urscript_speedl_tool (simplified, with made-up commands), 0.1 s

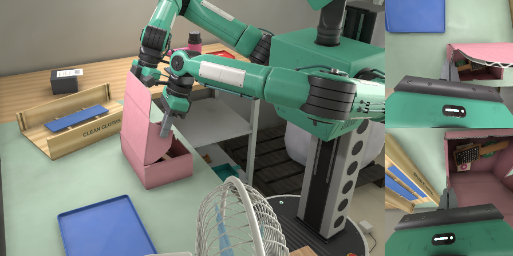R -183 546 1119, -31 93 -18, 57 3 -82, 2. L -84 549 917, -33 94 -12, -28 3 96, 2. Base. Camera 733, 0 50 86, 100 1 0

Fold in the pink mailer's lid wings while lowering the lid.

right: speedl(in_tool([0.074, 0.039, 0.015, 0.10, -0.63, 0.70]), a=5)
right: rq_move(255)
left: speedl(in_tool([-0.079, 0.032, 0.018, 0.12, 0.63, -0.71]), a=5)
left: rq_move(255)
set_base([0.000, 0.000, 0.00])
